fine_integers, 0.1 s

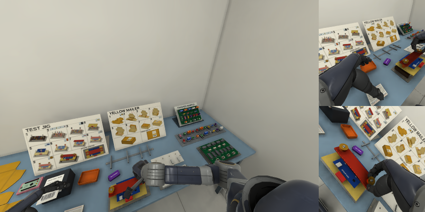R 407 -32 99, 0 1 -100, 94 34 0, 20, tips 12 29 124, 24 62 125, 6 66 126, -10 42 56, -22 42 51. L 411 304 147, 0 -56 -83, -94 29 -19, 96, tips 15 12 123, 21 -106 124, 4 -106 125, -13 -107 122, -28 -104 102. Base. Camera 116 -29 715, 80 -30 -53, -35 -94 0
40674,-3153,9925,-17964,-25714,-96,1970,1228,2906,12394,2352,6177,12474,637,6575,12588,-977,4173,5612,-2222,4160,5104,41149,30384,14715,15546,-22248,6822,9600,1508,1200,12308,2108,-10567,12423,401,-10621,12529,-1252,-10689,12155,-2813,-10439,10221,0,0,0

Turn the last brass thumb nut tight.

40770,-3298,9866,-17993,-25702,-50,2376,1254,2795,12384,2352,6477,12474,637,6875,12588,-984,4120,5708,-2213,4075,5197,41172,30352,14709,15550,-22249,6807,9600,1507,1200,12309,2108,-10567,12423,401,-10621,12530,-1252,-10689,12155,-2813,-10439,10221,1,-22,-2
